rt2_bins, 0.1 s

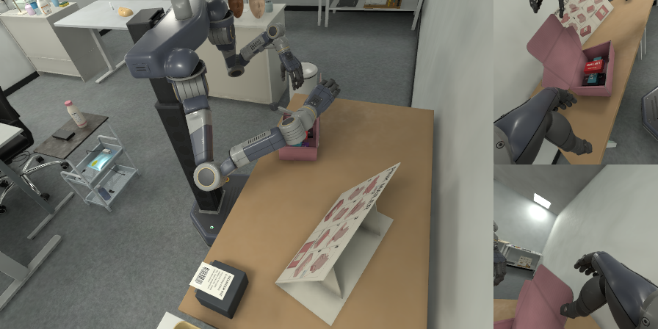R 504 -92 1083, 22 79 -58, 47 43 77, 77, tips 15 1 125, 21 93 125, 4 93 125, -13 93 122, -27 91 108. L 359 239 937, -1 0 -100, -64 77 0, 83, tips 15 3 125, 21 -96 125, 4 -96 125, -12 -96 121, -27 -94 107. Base. Camera 478 -989 1694, -22 66 -72, 98 18 -13

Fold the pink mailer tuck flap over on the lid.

0 128 128 128 128 128 128 50 128 128 128 128 128 128 128 128 128 128 128 128 128 128 128 131 120 125 128 129 141 33 128 128 128 128 128 128 128 128 128 128 128 128 128 128 128 128 128 128
